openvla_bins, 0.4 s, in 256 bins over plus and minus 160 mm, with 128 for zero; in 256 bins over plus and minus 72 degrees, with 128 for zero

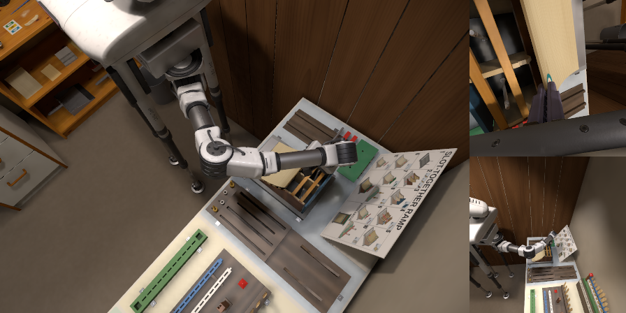R 257 12 1040, -24 9 97, -72 -68 -12, 2. Base. Camera 1106, -9 -40 -91

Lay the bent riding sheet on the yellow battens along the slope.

130 133 135 130 127 130 1 128 128 128
